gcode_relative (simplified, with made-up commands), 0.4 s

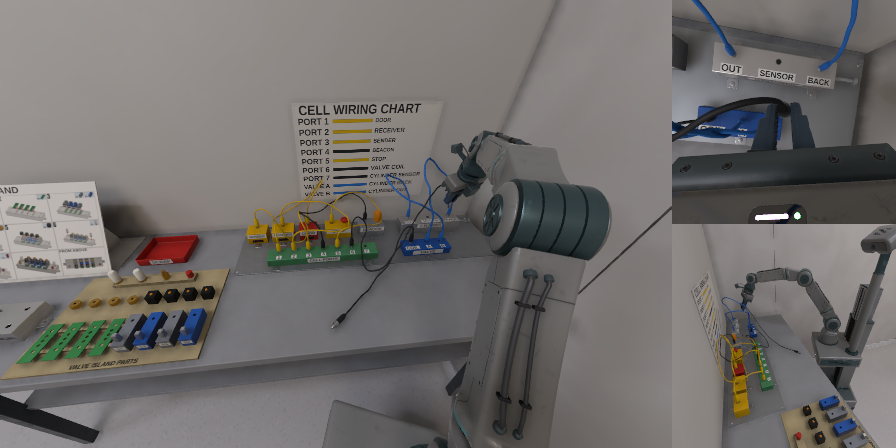R 728 -38 192, 42 8 -90, 52 -83 17, 13. Base. Head 14 37. Camera 7 172 580, 77 20 -61, 25 -97 0

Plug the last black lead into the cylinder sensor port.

G91 G1 X44.0 Y19.4 Z-37.7 A10.7 B-4.1 C-8.5 S0.0
